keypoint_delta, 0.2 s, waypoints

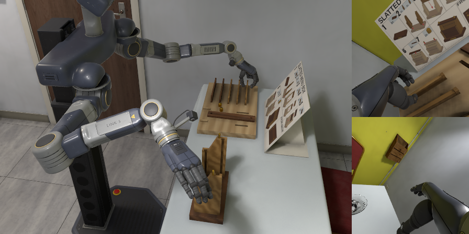R 31 708 663, 21 91 -36, 47 -42 -78, 96, tips 15 -12 123, 21 106 124, 4 106 125, -13 107 122, -28 104 102. L 356 990 1672, 1 100 0, -98 1 20, 28, tips 15 -25 124, 24 -68 125, 6 -68 125, -10 -41 66, -21 -39 60. Base. Camera 1084, -2 58 81, 100 3 0

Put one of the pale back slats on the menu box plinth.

R500500500t500500500r500500500l500500500 L501500499504499499495500501t500501500i500500500m500500500r500500500l500500500 B500500500
